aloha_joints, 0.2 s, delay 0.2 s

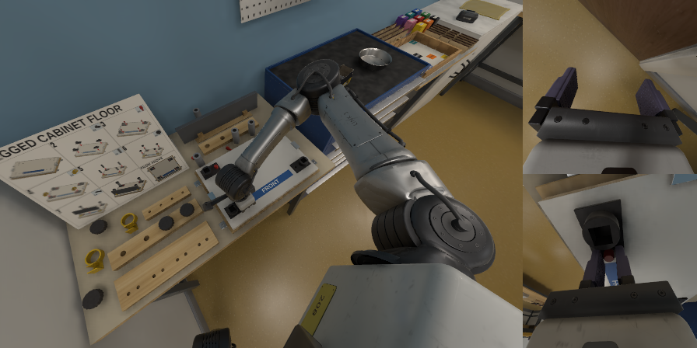R joints 88 42 -114 127 -106 74 13, 376 -169 888, -1 -6 -100, 97 -26 0, 20. L joints 24 -10 138 47 5 10 140, 78 361 393, -31 43 -84, 93 31 -19, 94. Torso joints 340. Base. Head -51 62. Camera 201 -50 1471, 30 -37 -88, -78 -63 0
[0.418, -0.178, 2.412, 0.814, 0.094, 0.166, 2.436, 1.00, 1.540, 0.725, -1.992, 2.208, -1.850, 1.294, 0.226, 0.22, 0.340, 0.000, 0.000, 0.000, -0.893, 1.081]

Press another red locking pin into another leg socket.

[0.418, -0.177, 2.411, 0.811, 0.094, 0.168, 2.436, 1.00, 1.589, 0.739, -1.963, 2.232, -1.775, 1.336, 0.211, 0.22, 0.341, 0.000, 0.000, 0.000, -0.891, 1.081]
